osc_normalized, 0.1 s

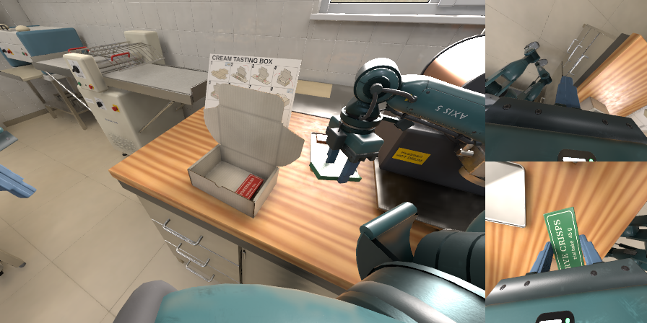R 300 -379 134, -1 -3 -100, -96 28 0, 50. L 468 245 183, -2 -19 -98, 86 -51 8, 0. Base. Head -25 41. Camera 106 -35 441, 68 -31 -66, -42 -91 0

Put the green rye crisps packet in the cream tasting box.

[-0.003, 0.117, 0.000, 0.004, -0.002, 0.120, 0.20, 0.000, 0.000, 0.000, 0.000, 0.000, 0.000, 1.00, 0.000, 0.000, 0.000, 0.000, 0.000]
